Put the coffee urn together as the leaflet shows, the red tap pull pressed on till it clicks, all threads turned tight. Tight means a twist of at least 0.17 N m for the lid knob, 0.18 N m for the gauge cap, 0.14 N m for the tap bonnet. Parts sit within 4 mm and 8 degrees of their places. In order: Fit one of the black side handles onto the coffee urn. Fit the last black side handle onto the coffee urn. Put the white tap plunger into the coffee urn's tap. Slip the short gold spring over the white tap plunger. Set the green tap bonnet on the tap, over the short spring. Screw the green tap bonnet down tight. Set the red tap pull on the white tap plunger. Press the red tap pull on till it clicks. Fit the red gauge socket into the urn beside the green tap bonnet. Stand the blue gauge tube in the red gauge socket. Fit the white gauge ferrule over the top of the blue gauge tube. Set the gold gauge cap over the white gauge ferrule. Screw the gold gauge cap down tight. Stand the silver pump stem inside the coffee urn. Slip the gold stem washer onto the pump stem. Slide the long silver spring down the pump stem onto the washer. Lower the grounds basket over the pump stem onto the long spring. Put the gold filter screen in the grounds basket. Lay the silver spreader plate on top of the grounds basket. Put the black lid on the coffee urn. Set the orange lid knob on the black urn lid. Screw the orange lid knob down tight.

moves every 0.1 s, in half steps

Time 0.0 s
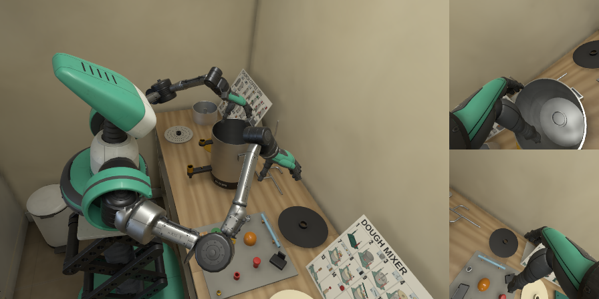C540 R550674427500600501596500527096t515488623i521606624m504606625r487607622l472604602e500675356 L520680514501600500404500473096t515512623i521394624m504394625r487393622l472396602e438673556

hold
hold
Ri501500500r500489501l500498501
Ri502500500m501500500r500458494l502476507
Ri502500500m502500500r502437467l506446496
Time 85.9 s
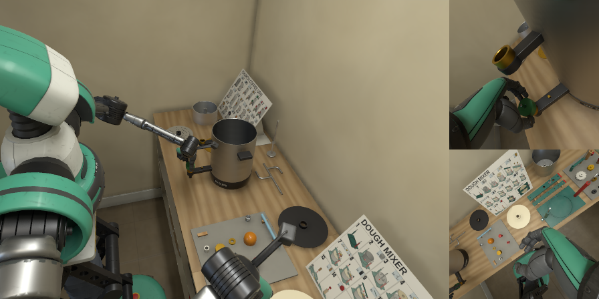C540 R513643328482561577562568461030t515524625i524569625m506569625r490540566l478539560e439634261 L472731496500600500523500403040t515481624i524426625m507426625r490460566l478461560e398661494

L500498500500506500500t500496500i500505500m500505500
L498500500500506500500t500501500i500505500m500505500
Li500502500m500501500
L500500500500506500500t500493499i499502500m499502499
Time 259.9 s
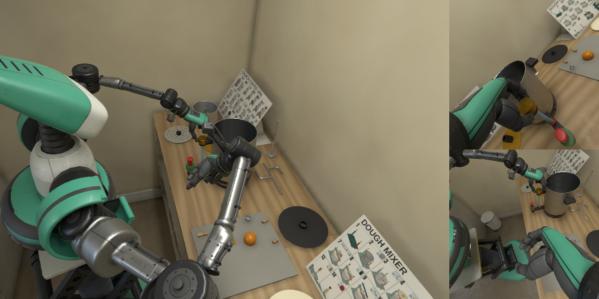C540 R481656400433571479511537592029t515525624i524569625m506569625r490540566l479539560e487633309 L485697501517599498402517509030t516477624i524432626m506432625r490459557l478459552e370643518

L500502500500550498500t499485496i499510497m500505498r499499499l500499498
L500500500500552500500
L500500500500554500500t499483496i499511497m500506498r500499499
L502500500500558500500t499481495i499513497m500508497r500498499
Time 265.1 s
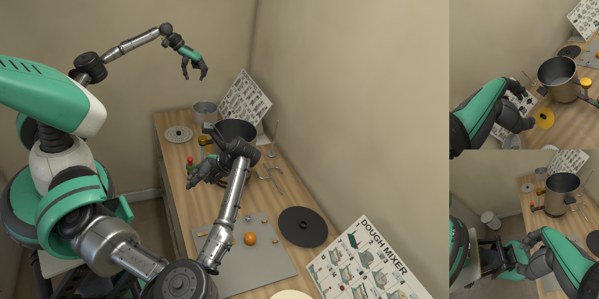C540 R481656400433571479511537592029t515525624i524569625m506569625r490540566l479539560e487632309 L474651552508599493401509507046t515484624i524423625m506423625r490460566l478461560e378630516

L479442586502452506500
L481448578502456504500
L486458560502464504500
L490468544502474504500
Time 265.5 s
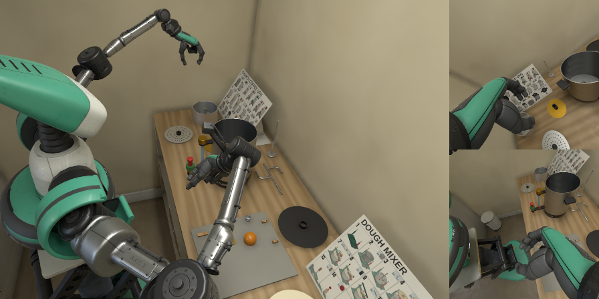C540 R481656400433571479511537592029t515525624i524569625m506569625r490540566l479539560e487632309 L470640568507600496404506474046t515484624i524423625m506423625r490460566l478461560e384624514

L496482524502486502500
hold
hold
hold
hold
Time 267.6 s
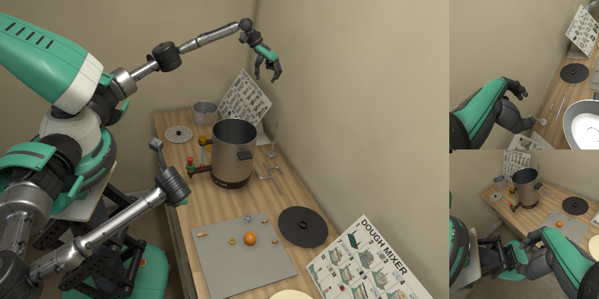C540 R457656387434571524565537567029t515525624i524569625m506569625r490540566l479539560e407632310 L550639530503600494406505534046t515484624i524423625m506423625r490460566l478461560e450622534

B501520455
B501515466
B500510478
hold
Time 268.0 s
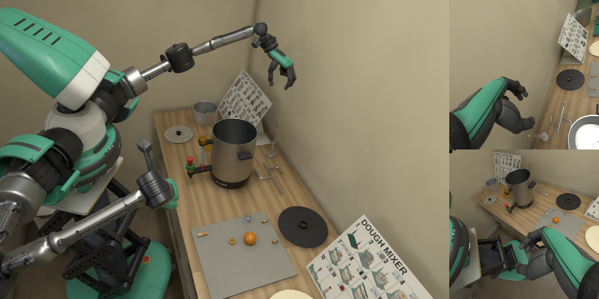C540 R453656386437571531571537560029t515525624i524569625m506569625r490540566l479539560e395632315 L561639519503600493410505543046t515484624i524423625m506423625r490460566l478461560e461622533

hold
hold
hold
hold
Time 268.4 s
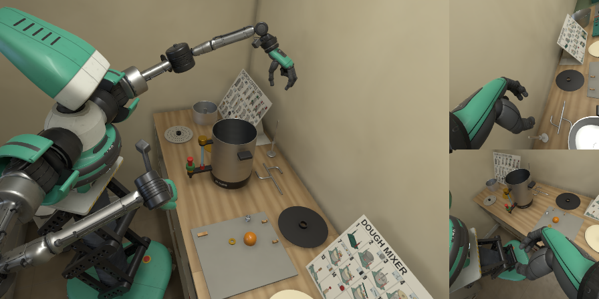C540 R453656386437571531571537560029t515525624i524569625m506569625r490540566l479539560e395632315 L560638518503600493410505544046t515484624i524423625m506423625r490460566l478461560e461622533

hold
hold
hold
hold
hold
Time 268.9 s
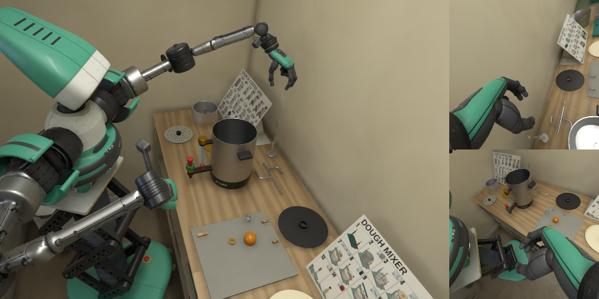C540 R453656386437571531571537560029t515525624i524569625m506569625r490540566l479539560e395632315 L561639519503600493410505544046t515484624i524423625m506423625r490460566l478461560e461622533

R500504500 L500504500
R500512500e506528498 L500514500e508526502
R500526500e510552496 L502528500e512546502
R502540500e514570496 L502544500e514566502
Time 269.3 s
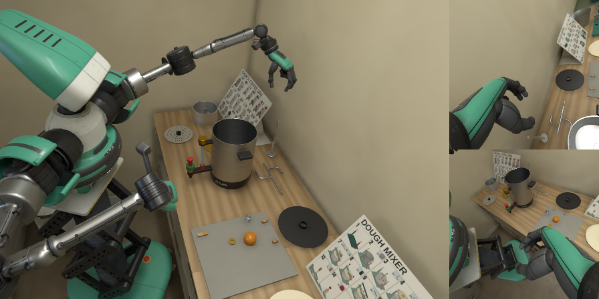C540 R452659386437571531571537560029t515525624i524569625m506569625r490540566l479539560e396637315 L560642519503600493410505544046t515484624i524423625m506423625r490460566l478461560e462627534

R504548500e512574496 L504548498e512570504
R502558500500500502500e512578496 L502560500500500502500e514580508
R500554500e510572496 L500556500e512576508
R500550500e508568496 L500552500e510572508
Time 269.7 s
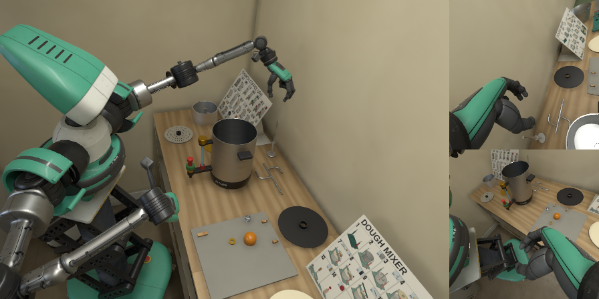C540 R453669386436571531571538559029t515525624i524569625m506569625r490540566l479539560e398652314 L561652519502600493410505544046t515484624i524423625m506423625r490460566l478461560e464642535

R500548500e508564496 L500546500e510566506
R500546500e508562496 L500546500e510564506
R500542500e508556496 L500542498e510560506
R500546500e508560496 L500548500e512564506
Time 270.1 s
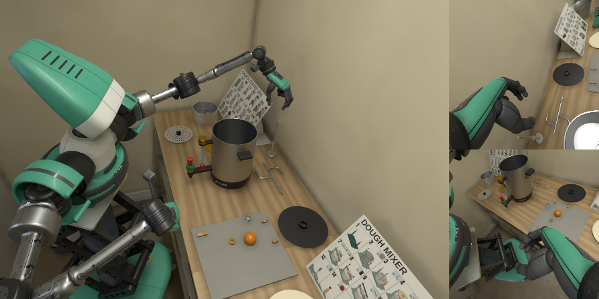C540 R453680386436571531571538559029t515525624i524569625m506569625r490540566l479539560e399664313 L561663519502600493410505544046t515484624i524423625m506423625r490460566l478461560e466655537

R500542500e510558496 L500544500e512562504
R500542500e508558496 L500542500e512560504
R500538500e508552496 L498538498e512556504
R498540500e508552496 L498538500e512556504
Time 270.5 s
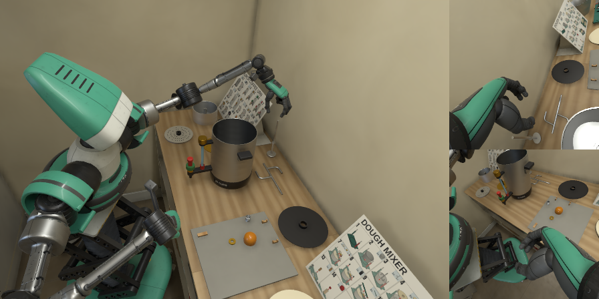C540 R453689386437571531571538559029t515525624i524569625m506569625r490540566l479539560e401676312 L561672519502600493410505544046t515484624i524423625m506423625r490460566l478461560e468668538

R498540500e510554496 L498538500e514558502
R498540500e510558496 L498540502e514560502
R500536500e510554496 L500536500e514558500
R500536500e512556496 L498534500e516558500
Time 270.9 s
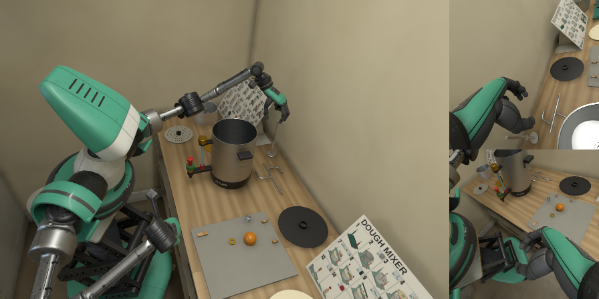C540 R453696386437571531571538559029t515525624i524569625m506569625r490540566l479539560e403686312 L561679519502600493410505544046t515484624i524423625m506423625r490460566l478461560e471680538

R498532502e516560496 L496530500e520560496
R496522502e516556498 L496518500502500500500e518550494
R496506502500500498500e512536500 L496502500e512528492
L496494500500500498500e506512494
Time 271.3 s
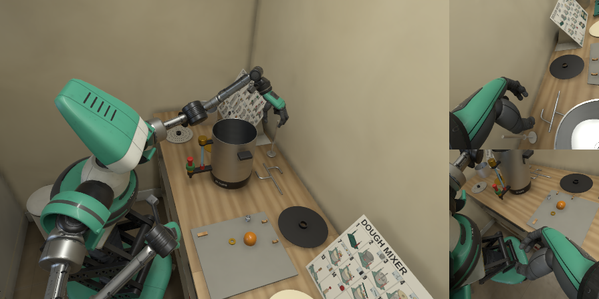C540 R453701386437571531571538559029t515525624i524569625m506569625r490540566l479539560e406697311 L561684519502600494410505544046t515484624i524423625m506423625r490460566l478461560e474689537

Le502502498
hold
hold
hold
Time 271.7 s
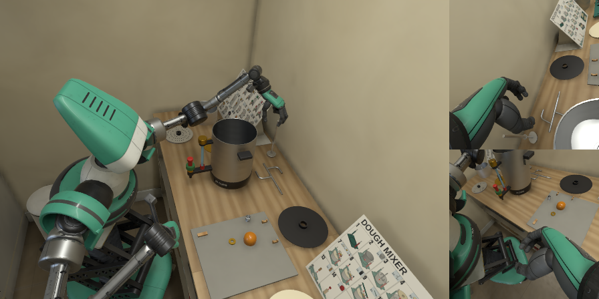C540 R452701386437572531571537559029t515525624i524569625m506569625r490540566l479539560e406697311 L560683519503600493410506544046t515484624i524423625m506423625r490460566l478461560e474689537

L506504514500492502500
L510504532502482502500
L516506552502468502500
L522508566504460502500
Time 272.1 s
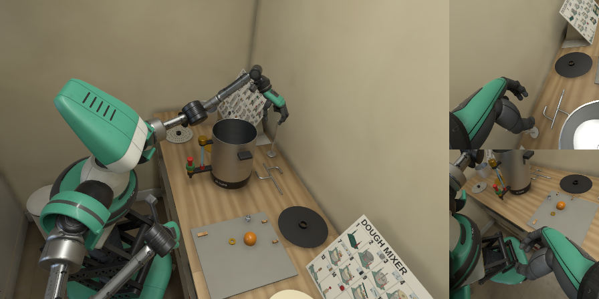C540 R453701386437571531571537559029t515525624i524569625m506569625r490540566l479539560e406697311 L562683523502600494407504536046t515484624i524423625m506423625r490460566l478461560e474689537

L525510578504454502500
L529512584504450504500
L535514584504446504500
L541518580506446504500
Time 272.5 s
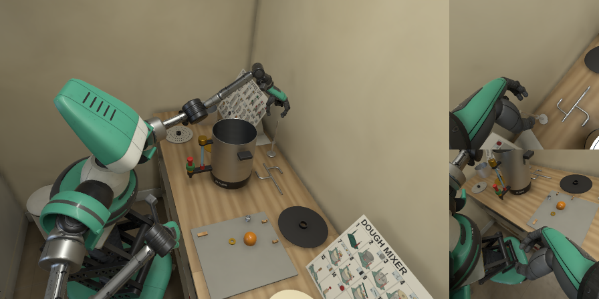C540 R453701386437571531571537559029t515525624i524569625m506569625r490540566l479539560e406697311 L568686541501600497400501500046t515484624i524423625m506423625r490460566l478461560e475685536

L546534570506452502500
L544550554504462502500
L528556532502478502500
R500500500 L512550512502490500500
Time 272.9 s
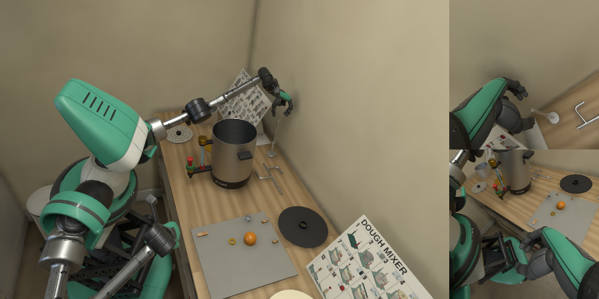C540 R453701386437571531571537559029t515525624i524569625m506569625r490540566l479539560e406697311 L576693551499600499403499475046t515484624i524423625m506423625r490460566l478461560e479681529

L502534502
hold
hold
hold
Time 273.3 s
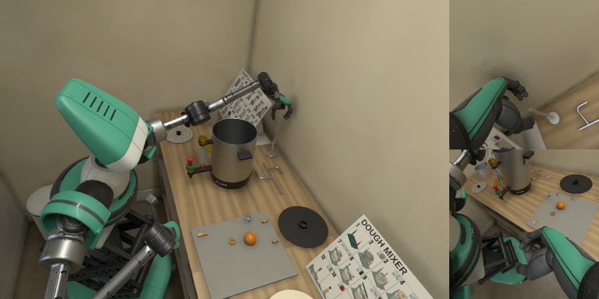C540 R453701386437571531571537559029t515525624i524569625m506569625r490540566l479539560e406697311 L576699552500600499404500473046t515484624i524423625m506423625r490460566l478461560e478685532

Le498494504
Le494488508
L500500502e494482510
Le492482510
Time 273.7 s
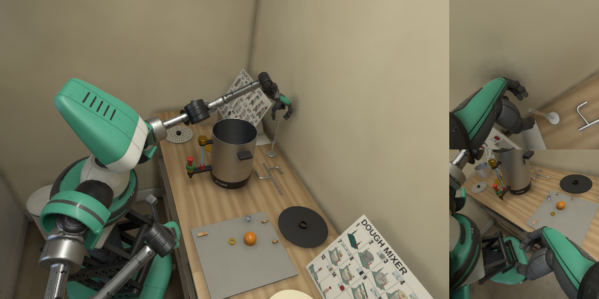C540 R453701386437571531571537559029t515525624i524569625m506569625r490540566l479539560e406697311 L577699552500600500404500473046t515484624i524423625m506423625r490460566l478461560e477683533

Le492482510
Le492480510
L500500502500500500500
Le494482504
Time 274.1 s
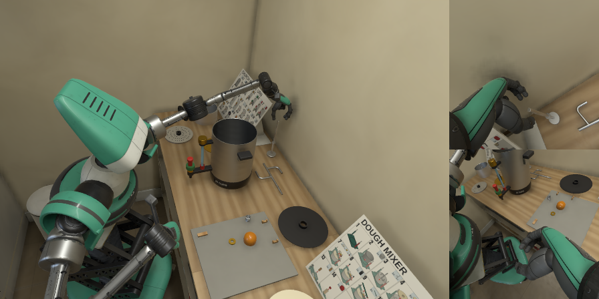C540 R453701386437571531571537559029t515525624i524569625m506569625r490540566l479539560e406697311 L577699552500600500404500473046t515484624i524423625m506423625r490460566l478461560e475680534

Le490478506
L498498500
Re500500500 Le492482504
hold
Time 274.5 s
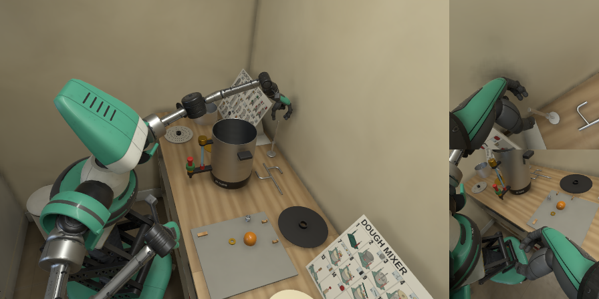C540 R453701386437571531571537559029t515525624i524569625m506569625r490540566l479539560e406697311 L577699552500600500404500473046t515484624i524423625m506423625r490460566l478461560e474676535

Re500500500 Le494480500
hold
hold
hold
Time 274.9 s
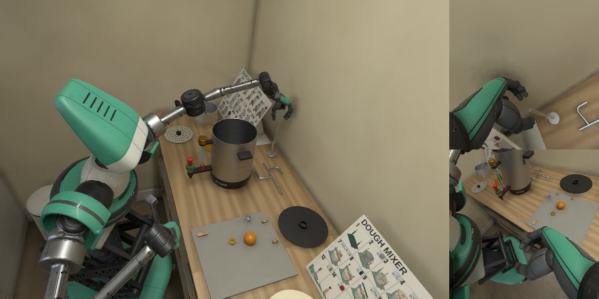C540 R453701386437571531571537559029t515525624i524569625m506569625r490540566l479539560e406697311 L577698552500600500404500473046t515484624i524423625m506423625r490460566l478461560e473674535

hold
L492514502t500497500i500503500m500502500
L488528504t500495500i500505500m500505500
L490540506t500495500i500505500
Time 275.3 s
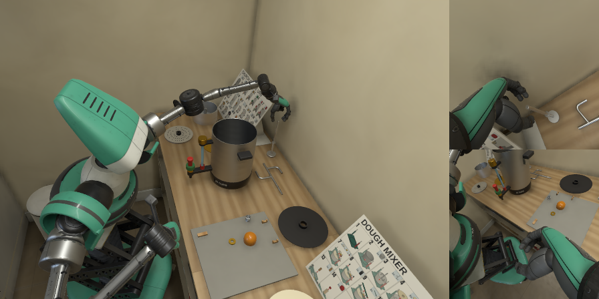C540 R453701386437571531571537559029t515525624i524569625m506569625r490540566l479539560e406697311 L575702552500600500404500473039t515480624i524427625m506426625r490460566l478461560e471675538

L496540504t500496500i500505500m500505500
L498528500t500496500i500505500m500505500
L498512500t500496500i500505500m500505500
Lt500496500i500505500m500505500
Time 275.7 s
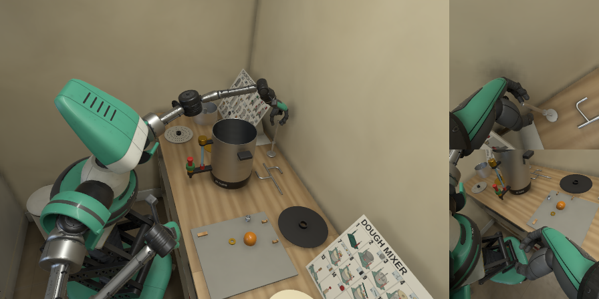C540 R453701386437571531571537559029t515525624i524569625m506569625r490540566l479539560e406697311 L575707553500600500404500473029t515476624i524432625m506431625r490460566l478461560e469678541

L500498500t500496500i500505500m500505500
Lt500496500i500505500m500505500
Lt500495500i500505500m500505500
L500500500t500495500i500505500m500505500
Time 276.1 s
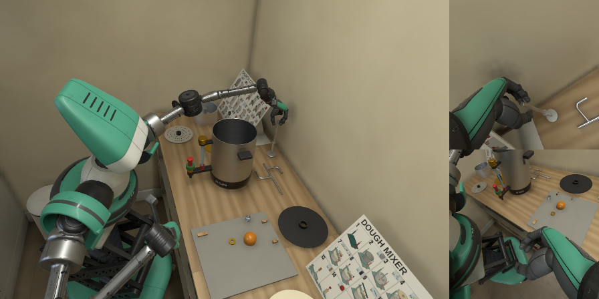C540 R453701386437571531571537559029t515525624i524569625m506569625r490540566l479539560e406697311 L575707553500600500404500473018t516471625i524438625m506438625r490460566l478461560e469678541

Lt499495500i500505500m500505500
Lt499495500i500505500m500505500
Lt500495500i500505500m500505500
Lt500495500i500505500m500505500
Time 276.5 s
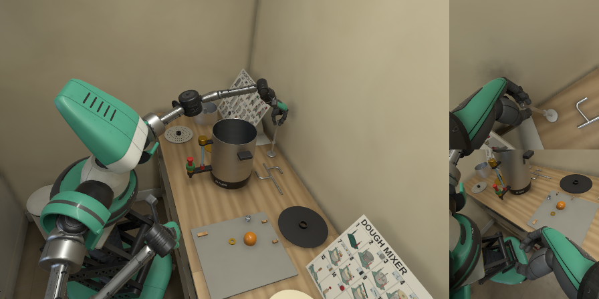C540 R453701386437571531571537559029t515525624i524569625m506569625r490540566l479539560e406697311 L575707553500600500404500473004t515464625i524445626m506445625r490460566l478461560e469678541

Lt500495500i500505500m500505500
Lt500498499i499501499m500501499
Lt501494497i498503498m500502498r500500499l501500499
Lt501490496i498504498m500503497r500500497l501500497
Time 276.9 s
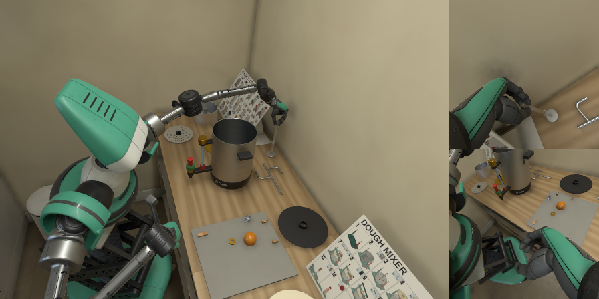C540 R453701386437571531571537559029t515525624i524569625m506569625r490540566l479539560e406697311 L575707553500600500404500473001t515463624i524446625m506446625r490460566l479461559e469678541

Lt501489496i499506498m500504498
Lr500500497l501500497
Lr500500497l501500497
L498494500r500500497
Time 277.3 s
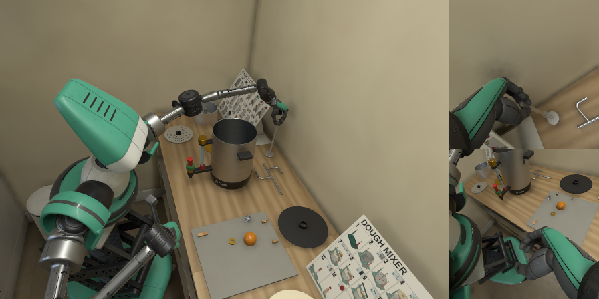C540 R453701386437571531571537559029t515525624i524569625m506569625r490540566l479539560e406697311 L575707553500600500404500473000t515461623i524447625m506446625r490460562l479461555e469678541

L496478498i498504498m500505498r500500497l500500498
L492454498500502500500
L478428498500504500500r500499497l500499498
L462410500500508500500
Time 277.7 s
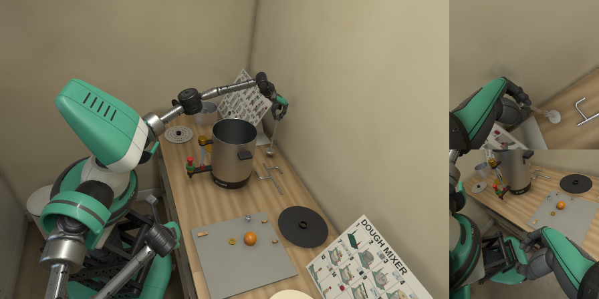C540 R453701386437571531571537559029t515525624i524569625m506569625r490540566l479539560e406697311 L573699552500600500403500474000t515461623i523447625m506446625r491460559l479461553e469675540

L448400502500512500500e474466514
L444396502500514500500r499499499l500499499e474462510
L444396496500514500500e476462506
L444396490500514500500
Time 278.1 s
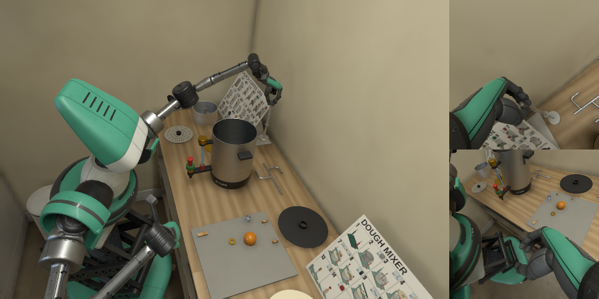C540 R453701386437571531571537559029t515525624i524569625m506569625r490540566l479539560e406697311 L562676552500600500401500483000t515461623i523447625m506446625r490459557l479459552e464669543

L446396480500516500500r500499499l500499499
L446398472500516502500
L448400464500518502500
L450400456500518500500r500499499
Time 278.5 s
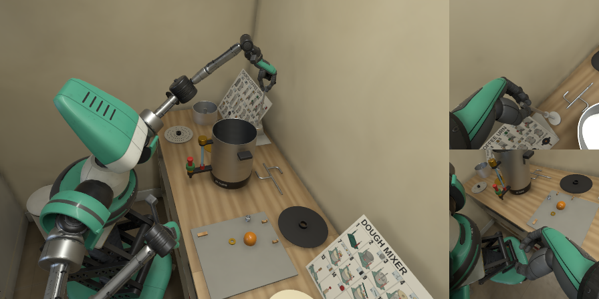C540 R453701386437571531571537559029t515525624i524569625m506569625r490540566l479539560e405697311 L551656547500600500400500495000t515461623i523447625m506446625r490458556l478458551e462661541

L450402454500518500500
L448404454500520500500
L442418444500522502500e484456474
L434436432500524500500e476474498
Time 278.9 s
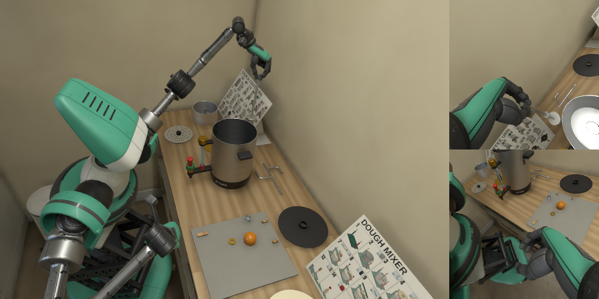C540 R453701386437571531571537559029t515525624i524569625m506569625r490540566l479539560e406697311 L540639536500600500400500509000t515461623i523447625m506446625r490457556l478458551e460652535

L429464422500524500500e472502526
L425490415498526500500e474522542
L425508413498526502500
L429524416500524502500
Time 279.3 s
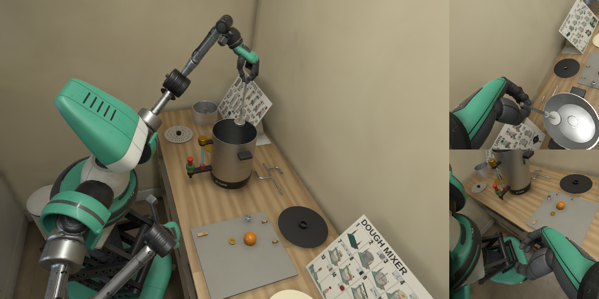C540 R453701386437571531571537559029t515525624i524569625m506569625r490540566l479539560e406697311 L527636522501600500403501524000t515461623i523447625m506446625r490457556l478458551e455655542

L448556438500516502500
L470592464498510502500
L490614488
L498620498
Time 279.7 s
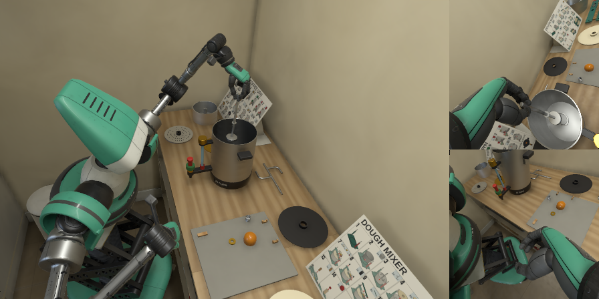C540 R453701386437571531571537559029t515525624i524569625m506569625r490540566l479539560e406697311 L519651513501600501405500533000t515461623i523447625m506446625r490457556l478458551e451667552

L500620500
L498618500
L498614500
L500606500
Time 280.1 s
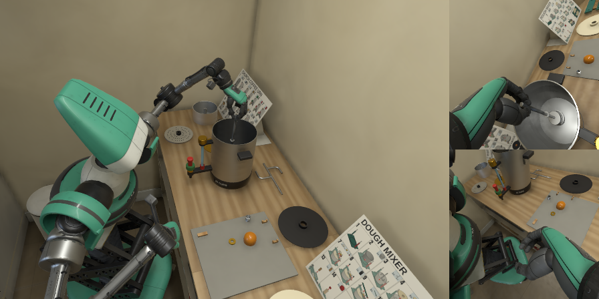C540 R453701386437571531571537559029t515525624i524569625m506569625r490540566l479539560e406697311 L519675513500600500405500533000t515461623i523447625m506446625r490457556l478458551e444681559

L500586500
L500564500
L500534500
hold
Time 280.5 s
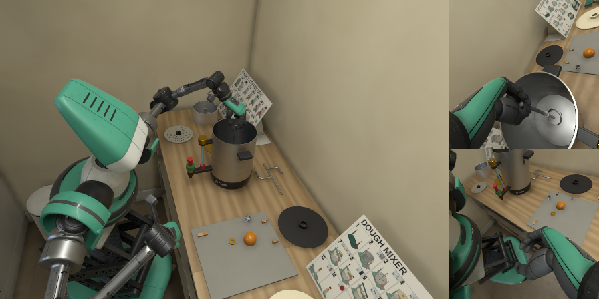C540 R453701386437571531571537559029t515525624i524569625m506569625r490540566l479539560e406697311 L519689513500600500405500533000t515461623i523447625m506446625r490457556l478458551e438687562

hold
hold
L504500500
L510502500
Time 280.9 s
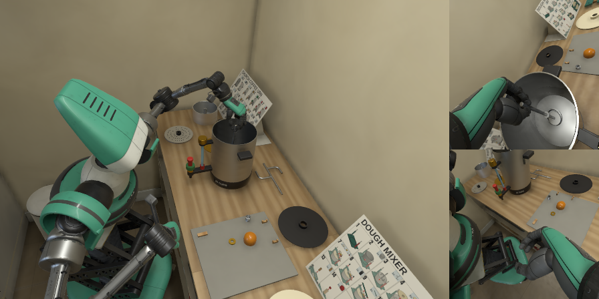C540 R453701386437571531571537559029t515525624i524569625m506569625r490540566l479539560e406697311 L520689513500600500405500533000t515461623i523447625m506446625r490457556l478458551e438687562

L512504500
L512502500
hold
hold
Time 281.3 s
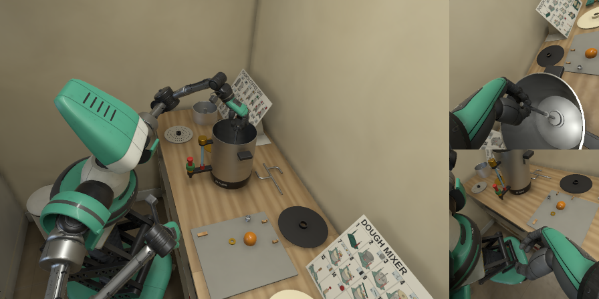C540 R453701386437571531571537559029t515525624i524569625m506569625r490540566l479539560e406697311 L522690513500600500405500533000t515461623i523447625m506446625r490457556l478458551e440686562

hold
hold
hold
L502500500
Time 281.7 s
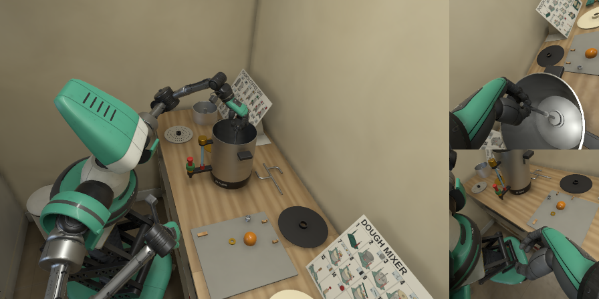C540 R453701386437571531571537559029t515525624i524569625m506569625r490540566l479539560e406697311 L522690513500600500405500533000t515461623i523447625m506446625r490457556l478458551e439686562

L504502502
hold
hold
hold
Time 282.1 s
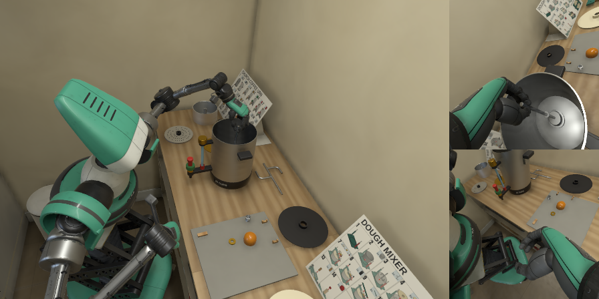C540 R453701386437571531571537559029t515525624i524569625m506569625r490540566l479539560e406697311 L522690513500600500405500533000t515461623i523447625m506446625r490457556l478458551e440686562

L498506500
L498512498
L498512498
hold
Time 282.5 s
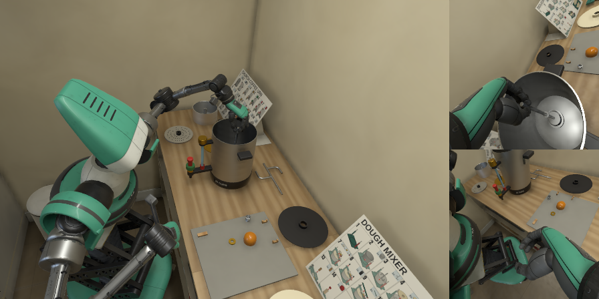C540 R453701386437571531571537559029t515525624i524569625m506569625r490540566l479539560e406697311 L522692513500600500405500533000t515461623i523447625m506446625r490457556l478458551e439687562

hold
hold
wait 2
L496506500
L492512500
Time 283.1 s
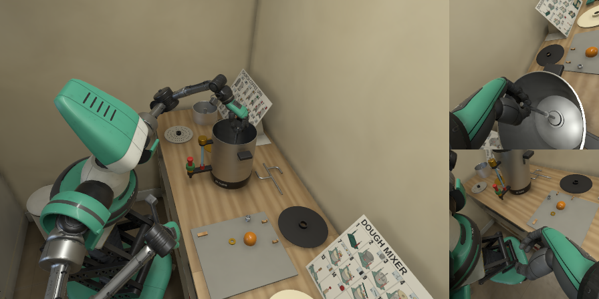C540 R453701386437571531571537559029t515525624i524569625m506569625r490540566l479539560e406697311 L522692513500600500405500533000t515461623i523447625m506446625r490457556l478458551e439687562

L486514498
L484510498
hold
L496502500
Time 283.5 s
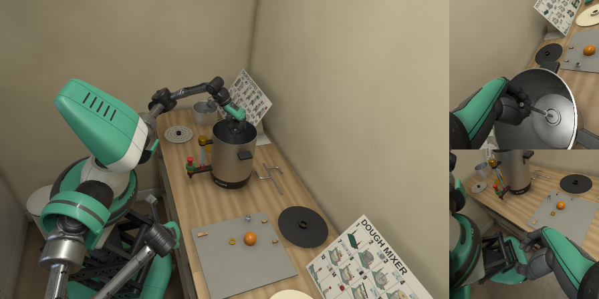C540 R453701386437571531571537559029t515525624i524569625m506569625r490540566l479539560e406697311 L520695513500600500405500533000t515462623i523447625m506446625r490457556l478458551e436689563

hold
L500502500
hold
Rt501499500i500502500m500499500
Rt500491501i499511502m500492496
Rt500478502i496524502m499481479
Rt500469500i494530499m500476460
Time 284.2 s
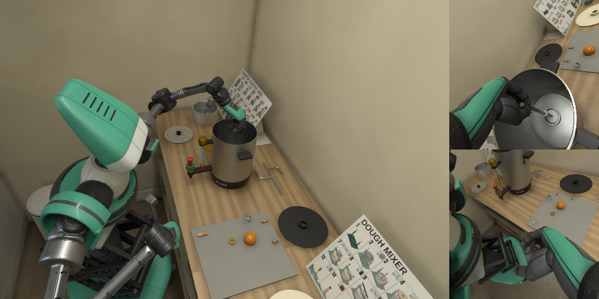C540 R453701386437571531571537559036t515519625i523576627m506564622r490540566l479539560e406697311 L519695512500600500405500533000t515462624i523447625m506446625r490457556l478458551e436689563

Rt501473497i494524496m501485459
Ri495512496m501495474
hold
Rt500498499i499503499m500500496
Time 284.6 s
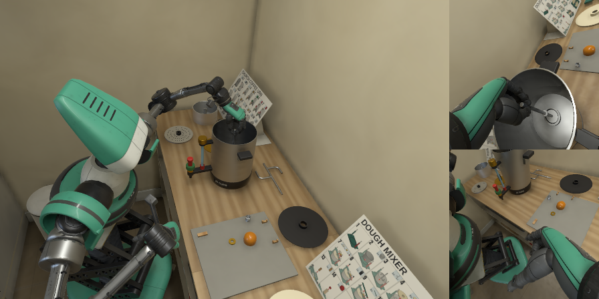C540 R453701386437571531571537559069t516489623i515602625m506543576r490540566l479539560e406697311 L519695512500600500405500533000t515462624i523447625m506446625r490457556l478458551e436689563

hold
Lt501492498i499503499m500503499r500500501l500500501
L500504500t500500499i500497500m500497499r500500503l500500503
Lt500508500i501490500m500490500r500502508l501502507
